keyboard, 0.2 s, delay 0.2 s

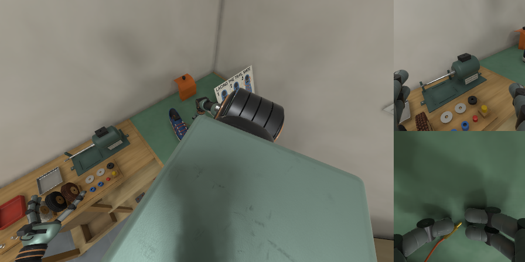R 20 846 607, -6 100 -1, 85 5 -52, 12, tips 0 -15 129, 12 14 131, -12 14 130. L -537 574 59, -20 19 96, 97 20 16, 126, tips 0 75 145, 12 -74 147, -12 -74 147. Base. Head -62 57. Camera 1649, 0 84 54, 100 0 0

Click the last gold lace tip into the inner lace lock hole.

R> r38
